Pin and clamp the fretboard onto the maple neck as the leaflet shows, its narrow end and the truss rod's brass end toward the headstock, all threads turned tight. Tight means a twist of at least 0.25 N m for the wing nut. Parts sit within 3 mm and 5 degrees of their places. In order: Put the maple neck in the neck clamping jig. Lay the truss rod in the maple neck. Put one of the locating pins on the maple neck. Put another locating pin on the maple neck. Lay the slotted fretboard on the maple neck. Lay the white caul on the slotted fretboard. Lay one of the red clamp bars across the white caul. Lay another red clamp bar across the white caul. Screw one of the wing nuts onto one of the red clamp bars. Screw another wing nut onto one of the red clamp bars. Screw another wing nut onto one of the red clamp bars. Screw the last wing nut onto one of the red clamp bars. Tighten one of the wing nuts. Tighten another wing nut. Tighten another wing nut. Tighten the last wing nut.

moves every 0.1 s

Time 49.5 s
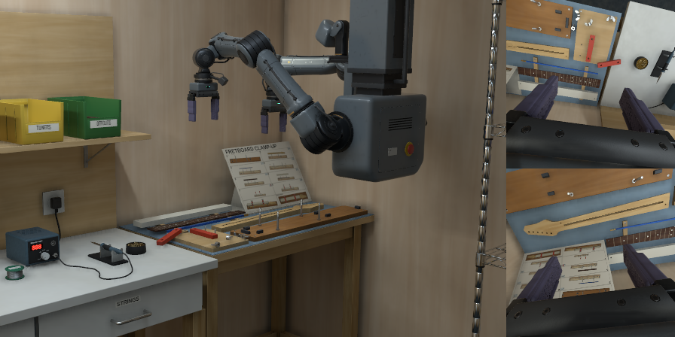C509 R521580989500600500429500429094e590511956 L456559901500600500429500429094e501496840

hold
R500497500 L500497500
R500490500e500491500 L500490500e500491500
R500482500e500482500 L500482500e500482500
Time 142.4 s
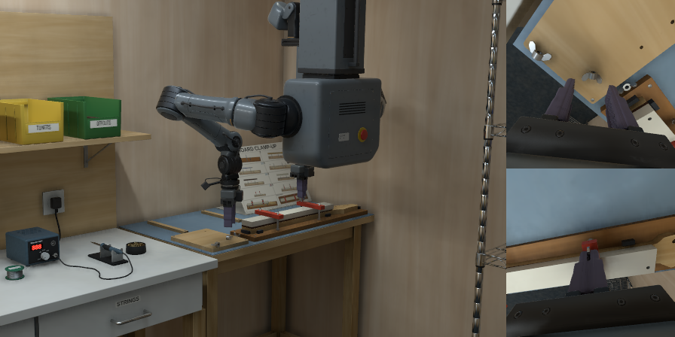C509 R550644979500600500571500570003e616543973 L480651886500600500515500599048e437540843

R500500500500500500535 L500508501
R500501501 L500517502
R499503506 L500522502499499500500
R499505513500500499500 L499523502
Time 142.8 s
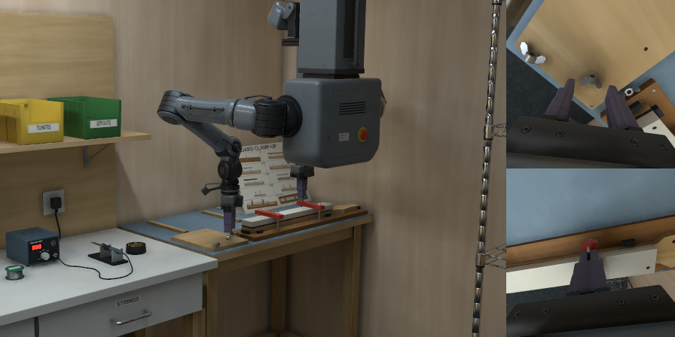C509 R550644979500600499571501571003e616543973 L481657886500600500515500599048e437545845

R498506521 L499520501
R499504523 L500513501501500500460
R505504519 L500506500501500500460
R511504514 L498502500500500500460
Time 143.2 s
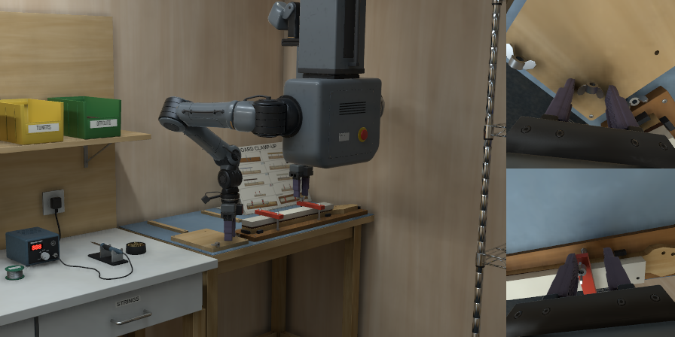C509 R550645987500600499571501571039e614544974 L480664886500600500514500599047e438549845

R521503503
R522501492 L501500500500500500490
R520501484 L501500500500500500490
R516501481 L501500500500500500490
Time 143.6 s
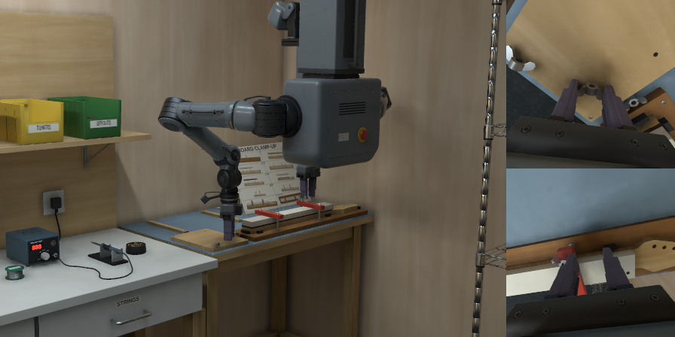C509 R558646986500600500571500570038e623545972 L480664887500600500514500599038e438549845

R504500480
R493500482
R485500489
R481501496e481495506
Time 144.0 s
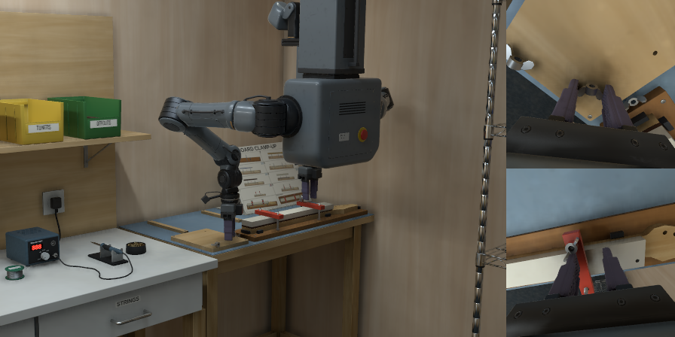C509 R558646979501600500571499570037e622545972 L481664887500600500514500599038e438549846

R478500507
R478499517
R486500521
R495500521
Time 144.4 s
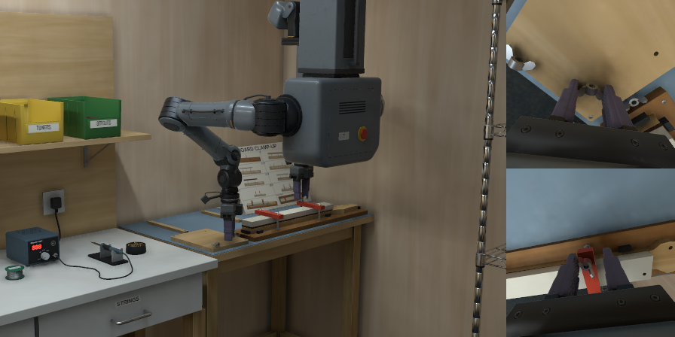C509 R549646984501600500571500571038e614544974 L480664887500600500514500599038e438549846

R506500517
R515500513
R520500504
R521500493
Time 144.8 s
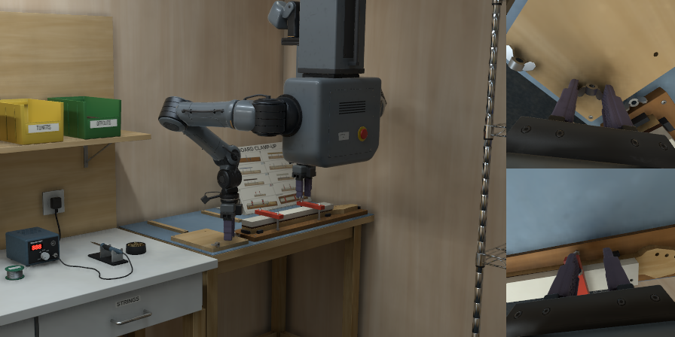C509 R554646989500600500571500570038e618544973 L480664887500600500514500599038e438549846

R519500485
R516501482
R505501480
R494500482
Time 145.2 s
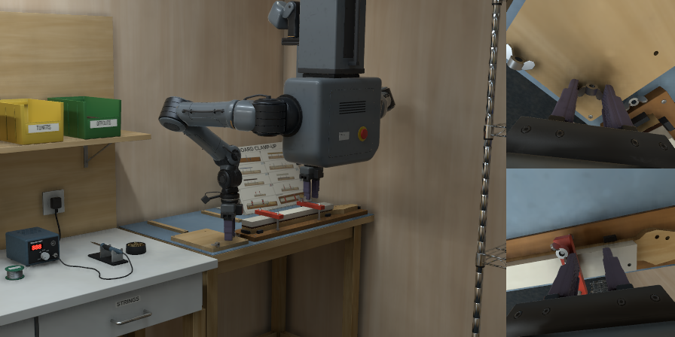C509 R560646982500600501571499570037e625545971 L480664887500600500514500599038e438549846

R486500488
R481501495
R477500506e480495506
R477500517
